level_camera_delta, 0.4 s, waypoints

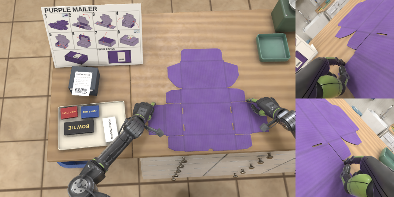R 501 1382 484, -2 100 6, -39 -6 92, 0, tips 33 78 95, 28 111 121, 5 40 64, -10 38 59, -22 38 55. L 2 1385 464, 3 100 9, -30 10 -95, 0, tips 33 -78 94, 29 -112 121, 6 -40 64, -10 -38 59, -22 -38 55. Base. Camera 2286, 0 93 37, 100 0 0

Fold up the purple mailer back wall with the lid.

R474501444499500500500t500501501i500498501m500500500r500500500l500500500 L473502442499500500500t501500501i500504501m500500500r500500500l501500500 B500500500
